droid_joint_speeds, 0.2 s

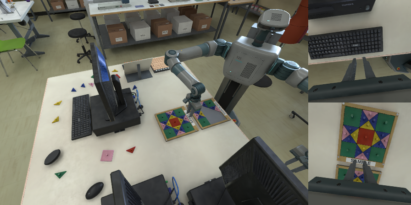R joints 90 33 -94 103 -91 86 -80, 596 -136 90, 0 0 -100, -49 -87 0, 26. L joints 91 64 -90 93 90 -91 0, 601 482 127, 1 0 -100, -49 -87 0, 26. Torso joints 590. Base. Camera 1254 61 959, -50 -42 -76, -64 77 0

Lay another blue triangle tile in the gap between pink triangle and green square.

[0.00, 0.51, 0.01, 0.31, -0.03, 0.02, 0.13, 0.80, 0.00, 0.00, 0.00, -0.01, 0.00, 0.00, -0.01, 0.80, 0.000, 0.000, 0.000, 0.00]
